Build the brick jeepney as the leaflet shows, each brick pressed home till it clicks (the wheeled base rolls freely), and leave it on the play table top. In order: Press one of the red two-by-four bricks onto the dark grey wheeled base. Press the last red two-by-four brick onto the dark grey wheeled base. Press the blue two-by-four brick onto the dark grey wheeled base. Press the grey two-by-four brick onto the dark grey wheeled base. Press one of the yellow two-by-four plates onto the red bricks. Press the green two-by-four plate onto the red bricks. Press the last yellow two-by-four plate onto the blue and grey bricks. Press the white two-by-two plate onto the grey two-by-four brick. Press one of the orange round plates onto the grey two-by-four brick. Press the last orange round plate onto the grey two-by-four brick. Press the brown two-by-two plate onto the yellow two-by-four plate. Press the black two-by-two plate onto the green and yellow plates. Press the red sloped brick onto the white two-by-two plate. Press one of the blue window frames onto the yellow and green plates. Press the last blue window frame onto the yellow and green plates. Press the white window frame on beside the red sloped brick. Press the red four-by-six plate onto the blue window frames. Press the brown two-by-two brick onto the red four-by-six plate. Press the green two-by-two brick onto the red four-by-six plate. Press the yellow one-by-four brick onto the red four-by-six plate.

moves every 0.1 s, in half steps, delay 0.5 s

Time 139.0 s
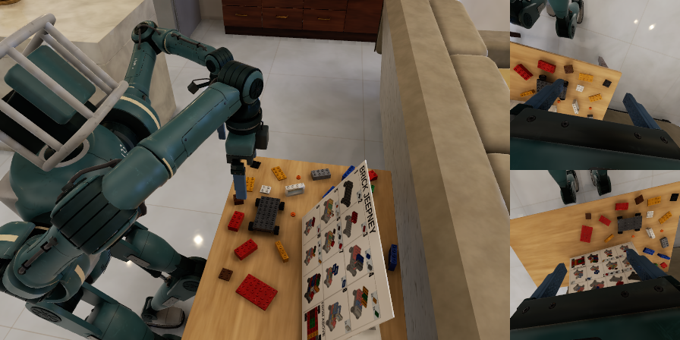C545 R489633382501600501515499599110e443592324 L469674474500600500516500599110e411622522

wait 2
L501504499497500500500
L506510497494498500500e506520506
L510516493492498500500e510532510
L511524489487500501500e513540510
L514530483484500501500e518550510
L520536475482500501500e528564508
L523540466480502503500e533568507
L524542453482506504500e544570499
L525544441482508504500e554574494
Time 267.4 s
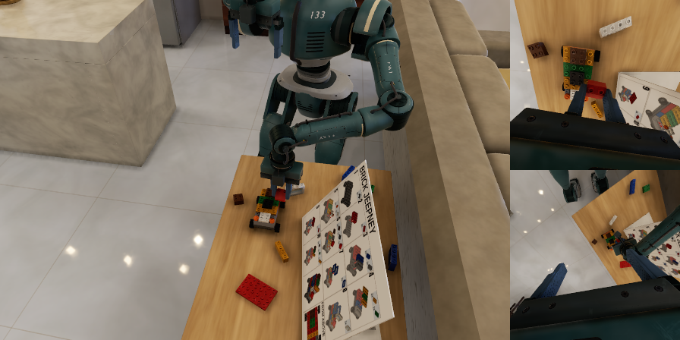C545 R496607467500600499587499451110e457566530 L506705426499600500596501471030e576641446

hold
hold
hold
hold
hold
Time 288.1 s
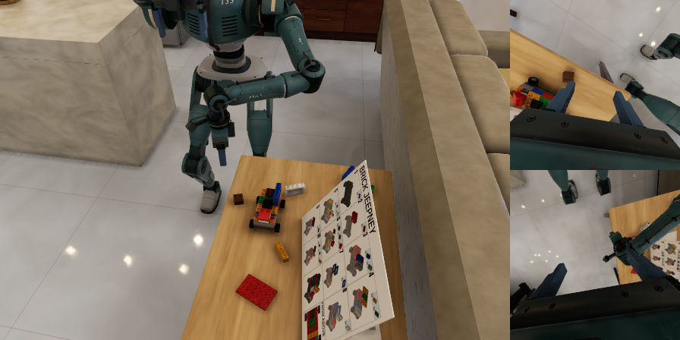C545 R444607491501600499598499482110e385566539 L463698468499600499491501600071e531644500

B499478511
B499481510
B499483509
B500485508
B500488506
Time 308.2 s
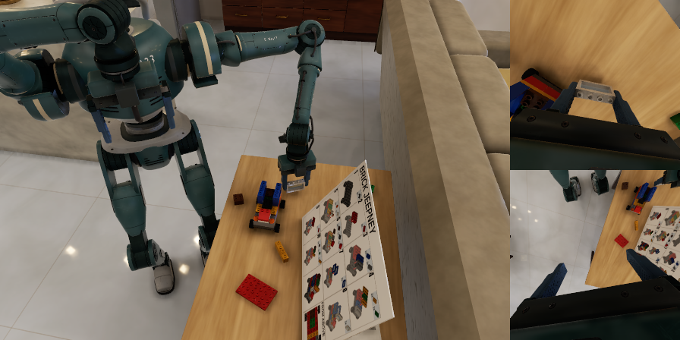C545 R440607387501600500595499533110e367566401 L522717454499600499598501521063e533620516

L460414455500522500500
L453432445500522500500
L445466434500522500500
L441504429500522500500
L446544435500520500500e514546409
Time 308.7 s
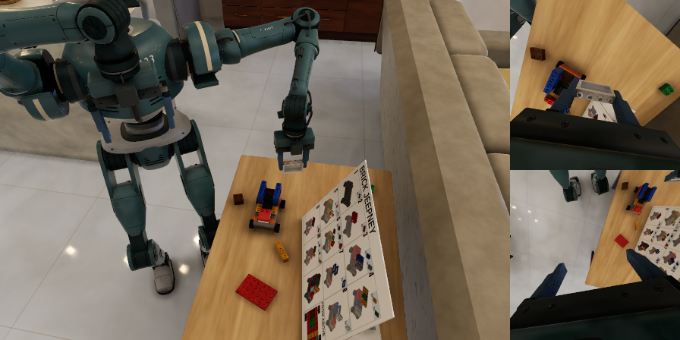C545 R440607387501600500595499533110e367566401 L517690449499600499600501507063e532616520

L456572448500518500500
L469584463500516500500
L479586479499512501500
L489568489499508501500
L494544494
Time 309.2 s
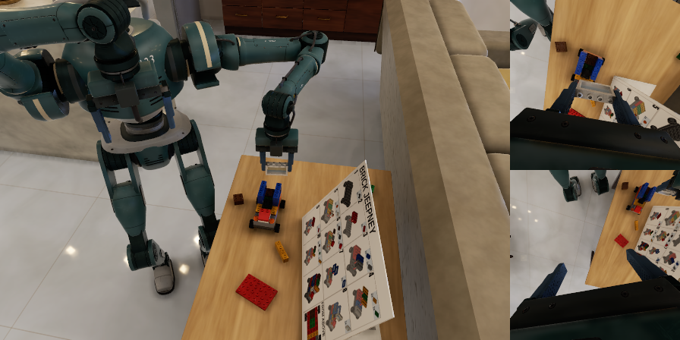C545 R440607387501600500595499533110e367566401 L503685432500600500599500487063e537628500

L499522496
hold
hold
hold
hold
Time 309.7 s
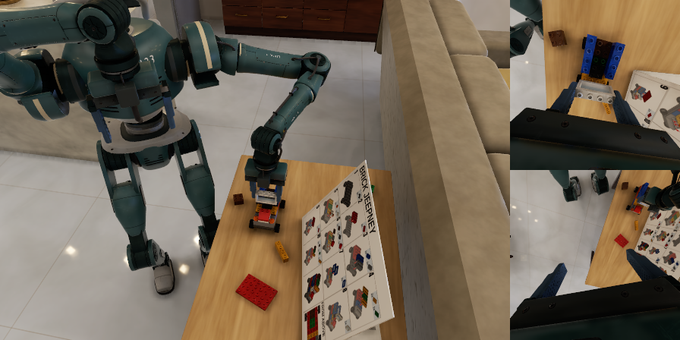C545 R440607387501600500595499533110e367566401 L498704426499600499597501477063e536636490

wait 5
L500512500500502500500
L500522500
L500522500
L500518497
L499516499
L497512500
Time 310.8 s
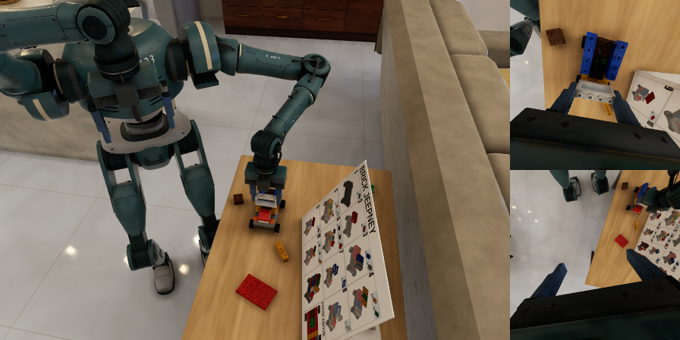C545 R440607387501600500595499533110e367566401 L498705426499600499597501477063e536637490

L499508501
L500506500
L500510500
L501516501
L504522504
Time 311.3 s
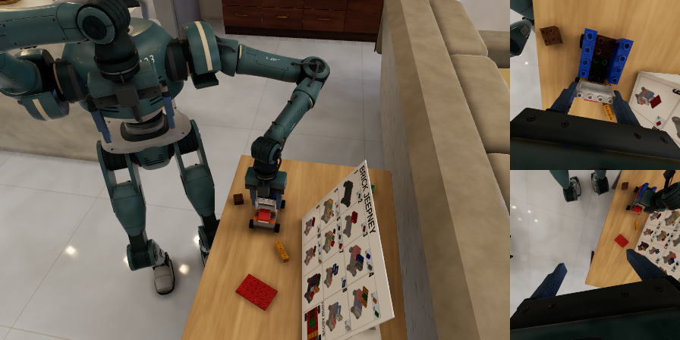C545 R440607387501600500595499533110e367566401 L498711426499600499597501476063e535639489

L504524504
L503526506
L503524506
L503514503
L501504501
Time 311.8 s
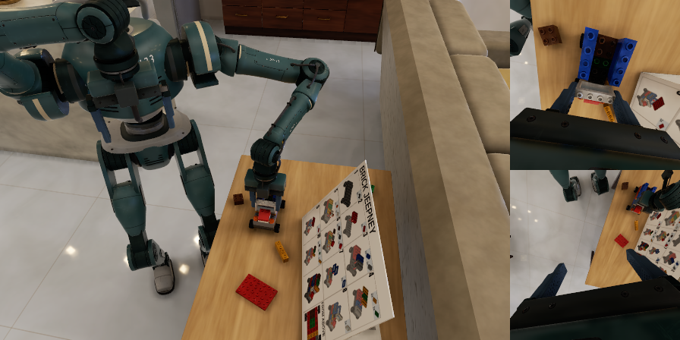C545 R439607387501600500595499533110e367566401 L498712425499600499597501476063e535639489

L501502501
hold
hold
hold
hold
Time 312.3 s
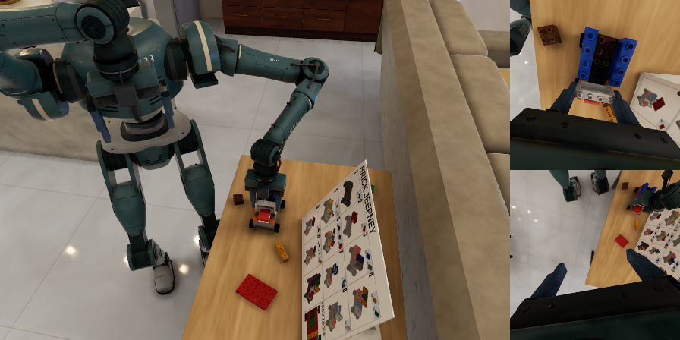C545 R439607387501600500595499533110e367566401 L498712425499600499597501476063e535639489

L500502500500500500510
L500502500500500500508
hold
hold
hold
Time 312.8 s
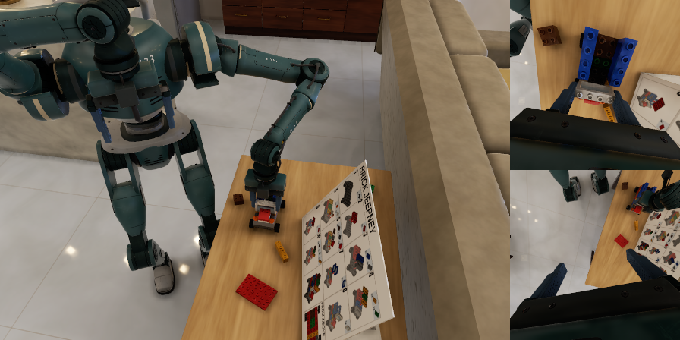C545 R440607387501600500595499533110e367566401 L498712426499600499597501476063e535639489

hold
L500480500
L501460499
L500456494500498500500
L499466487500494500500
L494476469500484500500
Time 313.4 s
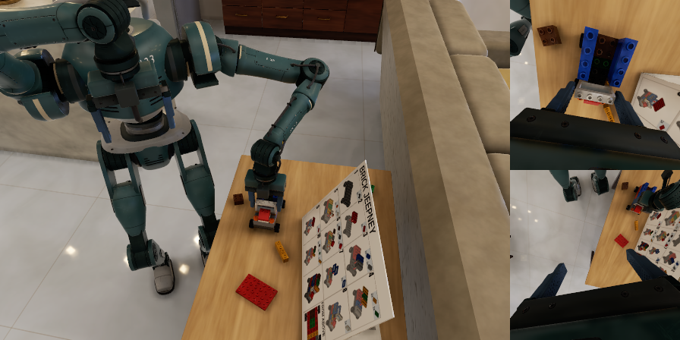C545 R440607387501600500595499533110e367566401 L498712426499600499597501476071e535640489

L493482448500472500500
L490494434501466501500
L489502426500464500500
L489508424500462500500e480518429
L489512424500462500500
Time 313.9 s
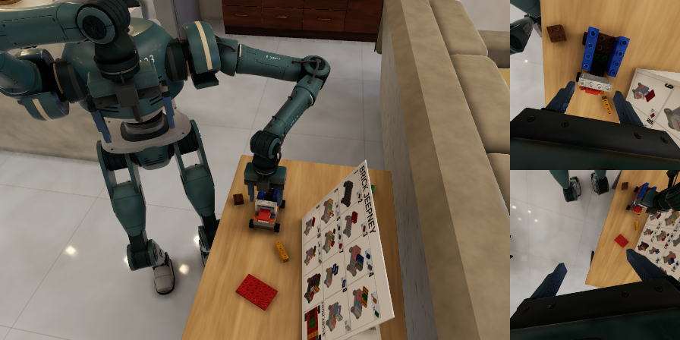C545 R440607387501600500595499533110e367566401 L498703422499600499598501482071e536638487

L490518425500464500500
L490522428499464499500
L490524428499462499500
L491528429499462499500
L490532431500464500500
